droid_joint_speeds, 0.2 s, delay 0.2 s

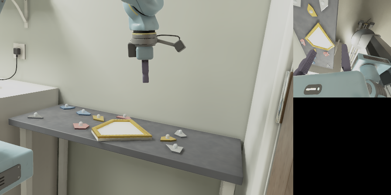R joints 112 41 87 114 -67 71 -137, 335 -343 252, 16 -7 -99, -93 -36 -12, 72. Torso joints 487. Camera -265 -555 329, 93 31 -20, 34 -94 9

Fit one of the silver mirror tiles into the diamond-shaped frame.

[0.00, 0.00, -0.01, 0.02, 0.00, -0.02, 0.01, 0.00, -0.085]
